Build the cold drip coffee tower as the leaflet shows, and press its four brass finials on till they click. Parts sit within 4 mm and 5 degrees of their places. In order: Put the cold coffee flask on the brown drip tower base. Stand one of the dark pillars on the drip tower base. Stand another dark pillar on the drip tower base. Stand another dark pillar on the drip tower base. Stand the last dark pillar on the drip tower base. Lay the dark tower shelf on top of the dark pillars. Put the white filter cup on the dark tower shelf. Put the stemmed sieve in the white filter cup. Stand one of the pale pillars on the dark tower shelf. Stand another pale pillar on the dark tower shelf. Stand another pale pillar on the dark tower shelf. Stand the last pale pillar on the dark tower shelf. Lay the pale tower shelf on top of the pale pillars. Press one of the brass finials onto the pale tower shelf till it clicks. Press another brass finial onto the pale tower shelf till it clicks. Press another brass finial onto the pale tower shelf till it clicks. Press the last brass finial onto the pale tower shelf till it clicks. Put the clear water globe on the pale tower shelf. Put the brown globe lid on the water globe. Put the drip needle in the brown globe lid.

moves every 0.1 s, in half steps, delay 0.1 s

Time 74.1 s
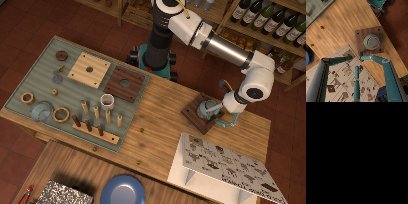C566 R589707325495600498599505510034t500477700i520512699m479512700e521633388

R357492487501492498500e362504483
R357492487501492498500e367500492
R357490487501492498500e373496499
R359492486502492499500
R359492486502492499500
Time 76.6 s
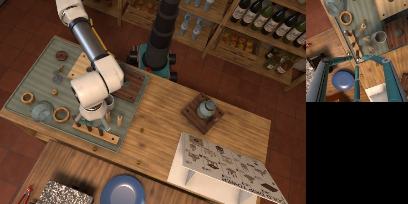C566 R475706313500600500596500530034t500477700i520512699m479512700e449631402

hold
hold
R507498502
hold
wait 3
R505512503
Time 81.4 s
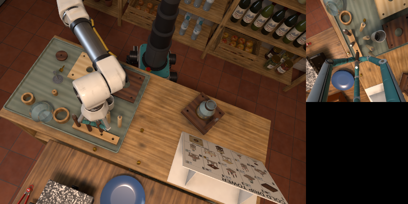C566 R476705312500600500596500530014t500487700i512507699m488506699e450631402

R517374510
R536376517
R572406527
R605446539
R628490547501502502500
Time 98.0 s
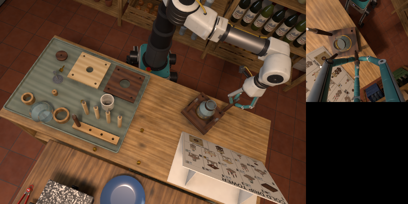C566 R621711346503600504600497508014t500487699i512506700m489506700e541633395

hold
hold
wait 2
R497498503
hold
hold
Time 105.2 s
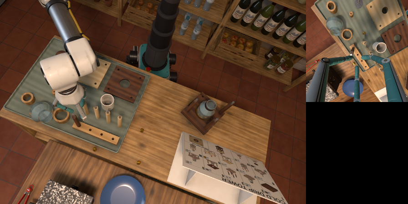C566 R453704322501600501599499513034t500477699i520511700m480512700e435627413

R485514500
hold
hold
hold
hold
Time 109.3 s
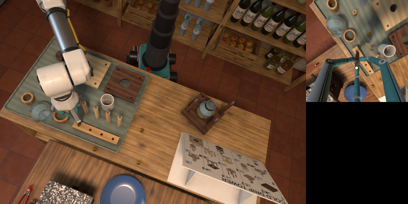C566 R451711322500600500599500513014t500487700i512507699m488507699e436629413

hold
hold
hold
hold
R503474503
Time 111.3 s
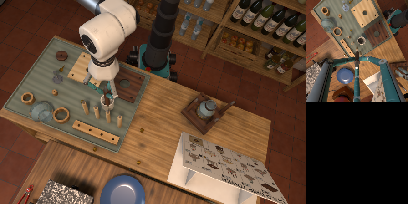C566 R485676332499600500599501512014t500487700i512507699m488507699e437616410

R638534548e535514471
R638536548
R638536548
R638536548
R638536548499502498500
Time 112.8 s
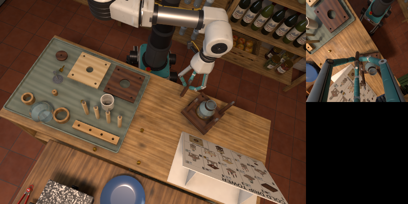C566 R569699359498600499600502509014t500487700i512507699m488507699e484630388

R637536548e618516489
R633534545e615516496
R624534542
R597538535498502499500
R567542524
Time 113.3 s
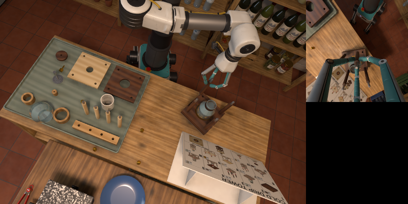C566 R595707367498600499600502508014t500487700i512507699m488507699e506633387

R535534515
hold
hold
hold
hold
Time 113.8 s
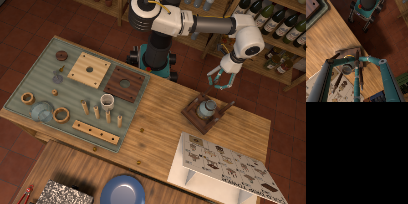C566 R599711368498600498600502507014t500487700i512507699m488507699e510636388

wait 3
R501500502
hold
hold
R501502502
R499506502
R498508501
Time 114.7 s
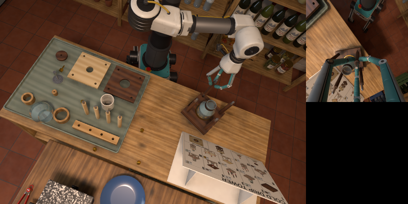C566 R599712368499600498600502507014t500487700i512507699m488507699e510636388

R500510500
R501510502
R502512501
R503516503
R501520502
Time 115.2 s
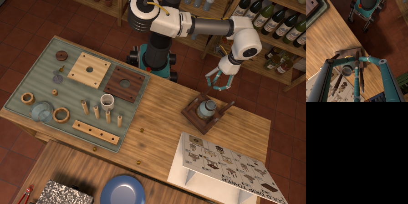C566 R599714368499600498600502507014t500487700i512507699m488507699e510638388

R501526504
R501530502
R503528503
R502522501
R502514501
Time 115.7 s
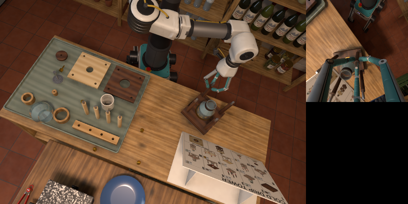C566 R598720368499600498600502507014t500487700i512507699m488507699e510641389

hold
hold
R501500502t500500499i500500501m501500500
Rt500500499i500500501m501500500
Rt500499500i500500499m499500500
Ri500500499m499500500
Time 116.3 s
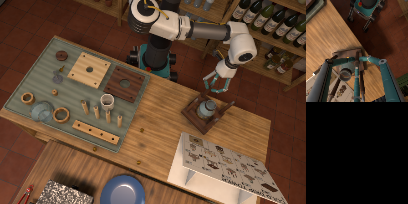C566 R599721368499600498600501507016t500486699i513508700m488507700e510641389

Rt500498501i501501500m498501500
Rt500498500i502501500m498502500
Rt500494500i505503500m495503500
Rt500493500i506503500m495503500
Rt500495500
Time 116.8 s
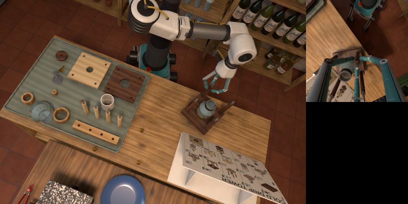C566 R598721368499600498600502507023t500482700i515509699m484509700e510641389

hold
R503494503t500499500i501501500m498501500
R503478503t500494500i506503500m494504500
R502456501t500488500i511506500m489506500
R502436501t500484500i514508500m486508500
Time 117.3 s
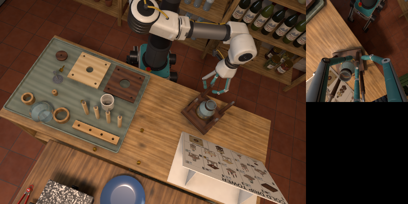C566 R599720368499600498600502507040t500473700i523513700m477513700e510640388

R501422502t500484500i515509500m485508500
R488426508501498502500t500485500i514508500m486508500
R466440512501494502500
R432474517501490502500e432484494
R400506522502488499500e396502501
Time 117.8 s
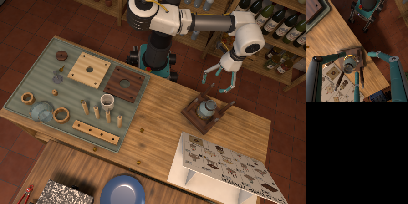C566 R596707369498600498600502509087t500450700i543525700m457525700e505634387

R378530524502486499500e377514508
R370542527502484499500e368520517
R367546530502484499500e370522525
R369546529502484499500e368516532
R369546529502484501500e372516539
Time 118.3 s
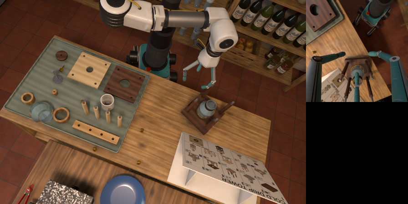C566 R574712373499600498598501518088t500450700i543525700m456525700e484637389

R369546529502484501500e374516546
R369546529501484502500e376516554
R369546529501484502500e376510560
R369546529500484500500e378506568
R368546527502484499500
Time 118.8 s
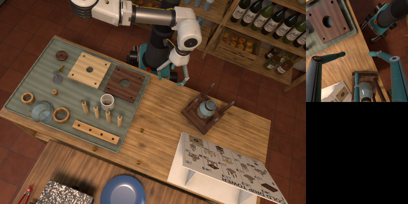C566 R545723379499600499595501530088t500450700i543525700m456525700e455640401

R368546527502484499500
R369548529502484501500
R380556526501484502500
R398564523501486502500
R430568516500490500500
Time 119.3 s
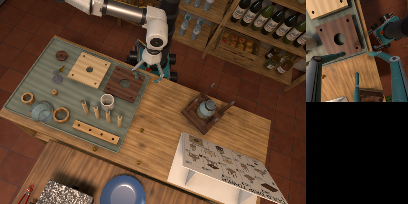C566 R521732384500600500592500539088t500450700i544525700m456525700e438640414

R459564510
R481546505
R495524504
hold
hold
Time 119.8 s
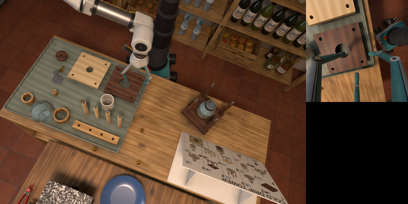C566 R512743386500600500590500543088t500450700i544525700m456525700e432644421

hold
R502510501
R502524501
R502534501
R502536501e506512498
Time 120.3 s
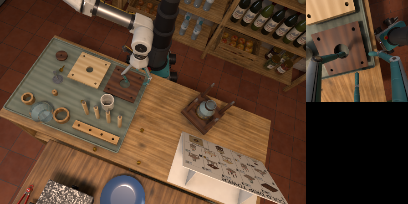C566 R512746386500600500590500543088t500450700i544525700m456525700e433645421

R503526503
hold
hold
hold
hold
Rt500512500i489494500m511494500
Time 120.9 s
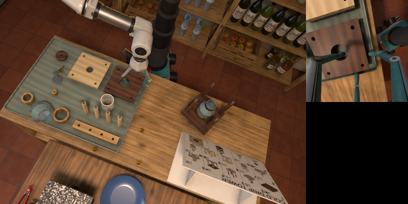C566 R512750386500600500590500543088t500450700i544525700m456525700e434646420

hold
hold
Rt500504499i495497499m506496499
Rt500507498i492495498m510494498
Rt500509498i490494498m513492497
Rt500512498i487492498m515491497
Rt500514498i485491498m517490497
Rt500516498i483490497m517489497
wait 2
R502486501
R502476501
R502462501
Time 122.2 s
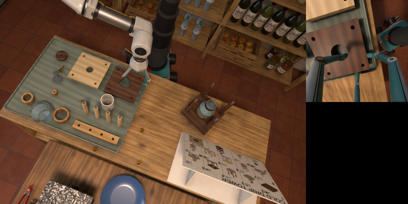C566 R512750386500600500590500543068t500461700i535521700m465521700e433646420

R502454501
R502450501
R502452501
R502464501
hold
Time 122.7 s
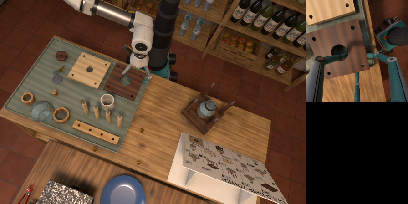C566 R512742385500600500590500543068t500461700i535521700m465521700e432643421

hold
hold
hold
R512478499
R525460493501502502500
R553444483499506502500
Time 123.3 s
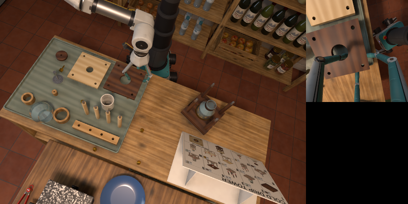C566 R512739386500600500590500543068t500461700i535521700m465521700e432642420

R582440473499510502500
R605438466499514502500e573490429
R619436458500516500500e586486423
R625436456500516500500e596482423
R627434456500516500500e605478424
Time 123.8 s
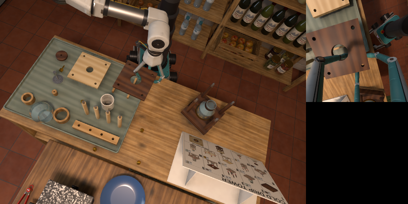C566 R530727379500600500593500536068t500461700i535521700m465521700e447639406

R627434457499516502500e607478430
R627432456499516502500
R627434457498516501500
R627434457498516501500
R625434458498516501500
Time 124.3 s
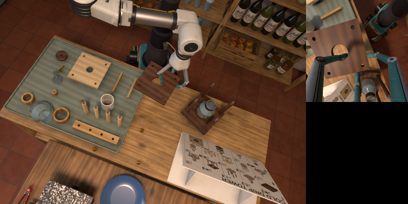C566 R554715369499600500597501525068t500461700i535521700m465521700e470635393

R625432458498514501500
R625434456500514500500
R627434456498516501500
R627436457498516501500e632460483
R627434457498516501500
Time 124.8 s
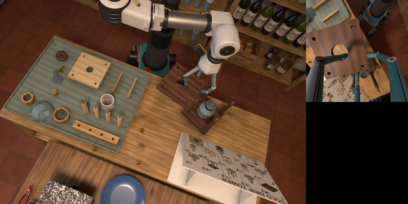C566 R576704361499600500599501516068t500461700i535521700m465521700e490631387

R627434457498516501500
R625438458498516501500
R625456458498516501500
R620484460498516501500
R597532468498514501500
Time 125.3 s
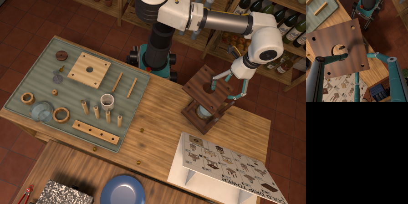C566 R604691350498600500600502504068t500461700i535521700m465521700e524622388

R567572479
R535590490e554538520
R513582496e527538513
R504552499
R501526502
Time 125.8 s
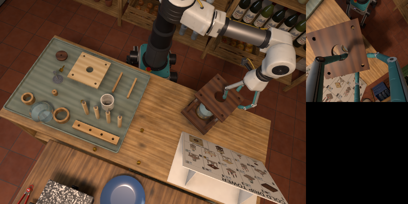C566 R615703346498600501600502499068t500461700i535521700m465521700e535627392

hold
hold
hold
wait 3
R497496505
R497496505501500502500
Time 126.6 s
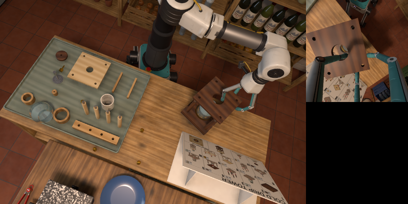C566 R615707346498600500600502499068t500461700i535521700m465521700e535629392

hold
hold
R501496502
hold
hold
R499500504
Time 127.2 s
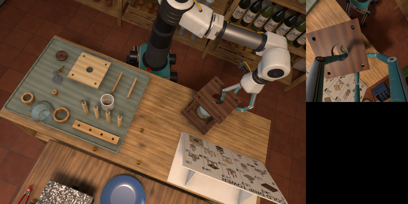C566 R614707346498600500600502499068t500461700i535521700m465521700e536629392

R499504504
R499508504
R499510502
R501510502
R501510502
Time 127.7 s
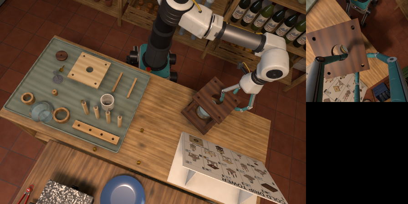C566 R614709347498600500600502499068t500461700i535521700m465521700e535630392

R501514504
R501520504
R501526504
R501528504
R499526504
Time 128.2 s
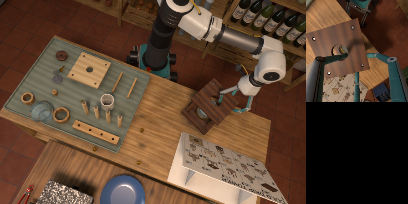C566 R614713347498600500600502499068t500461700i535521700m465521700e536633393

R499520502
R499512502
hold
hold
hold
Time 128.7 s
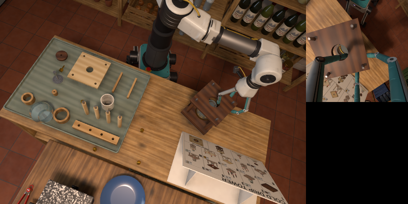C566 R614716347498600500600502499068t500461700i535521700m465521700e536635393

hold
hold
R501500502
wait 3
R501500502500500500500t500501500i499499500m501499500
R501498502t500500501i500500501m500500501
Rt500499500i501500500m499500500
Rt500499500i501500500m499500500
Rt500499499i501501499m498501499
Rt500498500i502501500m498501500
Rt500492500i507504500m493504500
Rt500492500i506503500m495503500
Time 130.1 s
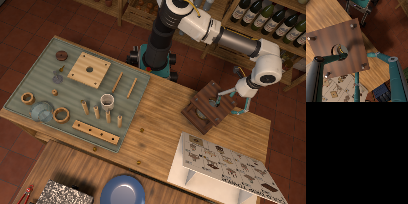C566 R614716347498600500600502499079t500455700i540524700m460524700e536635393

hold
Rm499500500
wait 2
R501486502
R501476502
R501466502
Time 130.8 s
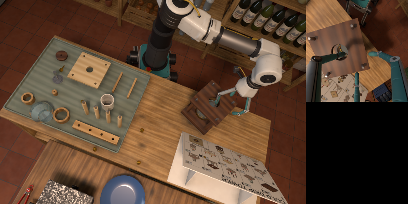C566 R614715347498600500600502499088t500450700i543526700m457525700e536634393

R501466504
R501472504
hold
hold
hold
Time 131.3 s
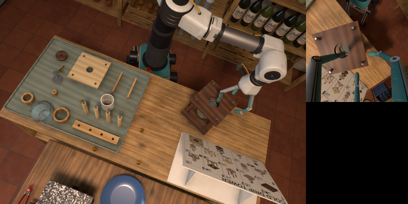C566 R614711347498600500600502499088t500450700i543526700m457525700e536632393

hold
R499478502i500499500
R492456502t500509499i489493499m511494499e491474492
R468436503500498500500t500502500i498499500m502499500e457466481
R437432504t500507499i493496499m507495499e421462471
R399450502500496500500t500498500i503502500m497501500
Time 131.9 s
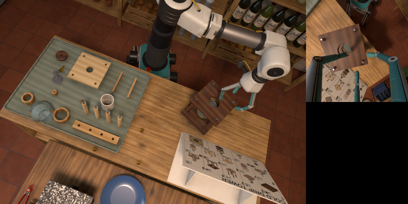C566 R612704347498600500600502499077t500454699i538522699m462522700e534629392

R374476503t500499500
R361500502502496499500
R355516504502496499500
R356524506502496499500
R356528506500496500500e359516507
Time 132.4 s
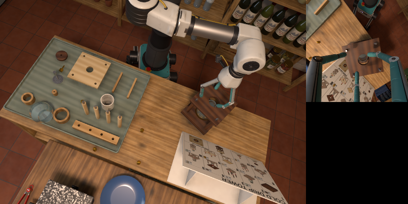C566 R584702347499600500600501502079t500454699i540523699m460523699e501629386

R358528505500494500500e366512513
R360530505e371510520
R360528505e375512527
R359528503502496501500e380510532
R357528503502496499500
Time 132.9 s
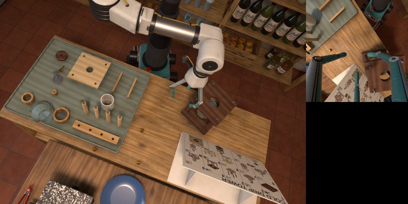C566 R559708347499600499600501505079t500454699i540523699m460523699e480631389

R360528505500494500500
R358528505
R358528505500496500500
R359528503500496500500
R359528503500496500500e405498560
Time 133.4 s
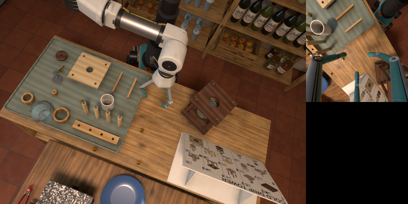C566 R527714348500600499600500508079t500454699i540523699m460523699e452633401

R359528503501494502500
R357526503
R357526503500496500500
R360528505500496500500
R364526504500496500500
